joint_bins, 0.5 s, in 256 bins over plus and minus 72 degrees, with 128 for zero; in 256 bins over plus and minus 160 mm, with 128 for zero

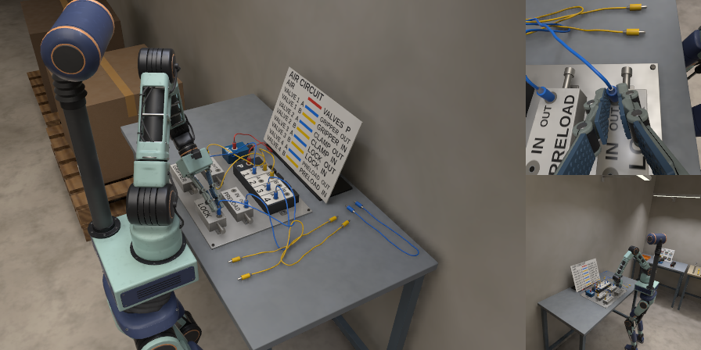R joints -60 39 1 116 -31 66 159, 278 181 79, 14 -70 -70, -97 -25 5, 13. Torso joints 413. Base. Camera -199 -984 1161, 39 69 -61, 88 -48 1

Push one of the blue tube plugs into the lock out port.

128 130 128 127 128 127 129 1 128 128 128 128
